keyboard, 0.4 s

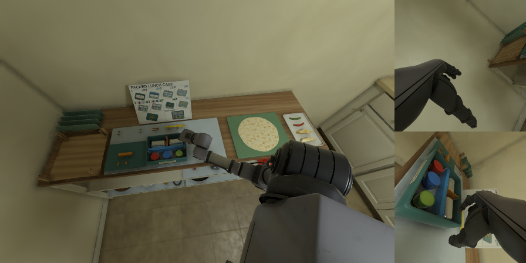R -67 823 428, 2 91 42, -96 -10 26, 38, tips 15 10 125, 24 83 126, 5 43 74, -11 40 66, -27 38 60. L -310 656 -175, -60 80 -2, 77 56 -32, 96, tips 15 12 123, 26 -105 124, 5 -106 125, -16 -106 122, -40 -102 103. Base. Camera 953, 0 86 51, 100 0 0

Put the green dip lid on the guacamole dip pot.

R> d78 f10 w44 k2 e15
